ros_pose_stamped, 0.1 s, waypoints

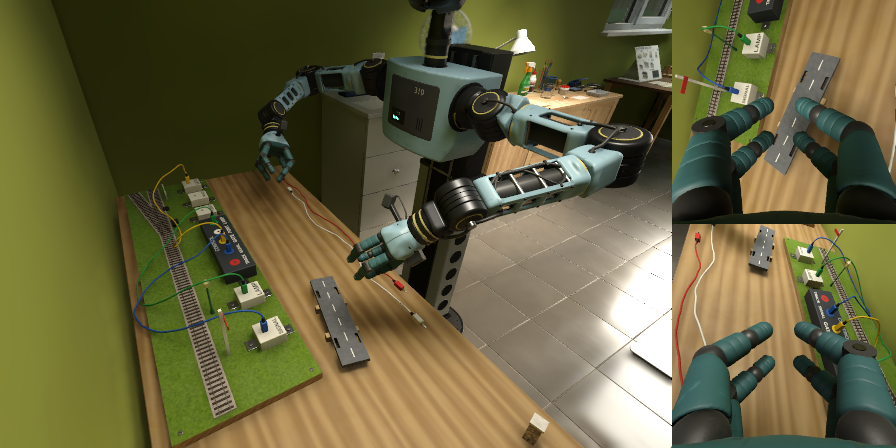R 493 -104 163, 30 80 -52, 93 -14 33, 18, tips 19 -17 131, 19 17 131, -19 17 131, -19 -17 131. L 494 346 157, 51 -46 -73, -86 -23 -45, 18, tips 19 17 131, 19 -17 131, -19 -17 131, -19 17 131. Base. Camera 818 783 605, -43 -72 -55, -87 50 3
right_pose: {position: {x: 0.4930, y: -0.1038, z: 0.1628}, orientation: {x: -0.605, y: -0.627, z: -0.451, w: 0.194}}
right_gripper: {position: 0.0181}
right_thumb: {thumb_x: 0.0186, thumb_y: -0.0174, thumb_z: 0.1307}
right_index: {index_x: 0.0186, index_y: 0.0169, index_z: 0.1308}
right_middle: {middle_x: -0.0186, middle_y: 0.0170, middle_z: 0.1309}
right_ring: {ring_x: -0.0186, ring_y: -0.0170, ring_z: 0.1310}
left_pose: {position: {x: 0.4941, y: 0.3462, z: 0.1569}, orientation: {x: 0.691, y: -0.622, z: 0.369, w: 0.003}}
left_gripper: {position: 0.0178}
left_thumb: {thumb_x: 0.0190, thumb_y: 0.0173, thumb_z: 0.1309}
left_index: {index_x: 0.0186, index_y: -0.0167, index_z: 0.1309}
left_middle: {middle_x: -0.0186, middle_y: -0.0175, middle_z: 0.1314}
left_ring: {ring_x: -0.0186, ring_y: 0.0171, ring_z: 0.1309}
base: {forward: 0.0000, left: 0.0000, turn_left: 0.000}

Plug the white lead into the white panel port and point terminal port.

right_pose: {position: {x: 0.4347, y: -0.1844, z: 0.1469}, orientation: {x: -0.655, y: -0.701, z: -0.264, w: 0.095}}
right_gripper: {position: 0.0184}
right_middle: {middle_x: -0.0186, middle_y: 0.0171, middle_z: 0.1318}
right_ring: {ring_x: -0.0186, ring_y: -0.0167, ring_z: 0.1308}
left_pose: {position: {x: 0.4321, y: 0.3702, z: 0.1446}, orientation: {x: 0.691, y: -0.695, z: 0.194, w: -0.030}}
left_gripper: {position: 0.0187}
left_index: {index_x: 0.0186, index_y: -0.0168, index_z: 0.1309}
left_ring: {ring_x: -0.0186, ring_y: 0.0177, ring_z: 0.1316}
base: {forward: -0.0003, left: 0.0001, turn_left: 0.000}
